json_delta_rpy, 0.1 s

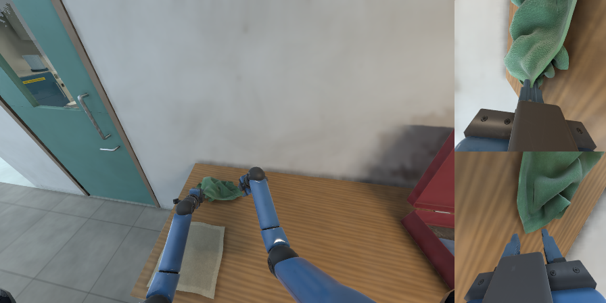R 662 -87 61, 34 18 -92, 82 43 39, 47. L 665 155 44, 82 -13 -56, -55 9 -83, 4. Base. Head 0 38. Camera 117 0 766, 79 0 -62, 0 -100 0

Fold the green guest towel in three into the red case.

{"right": {"position": {"x": 2.7, "y": 2.4, "z": -1.9}, "rotation": {"roll": -1.3, "pitch": 2.7, "yaw": -0.2}}, "left": {"grip": 0.02}}
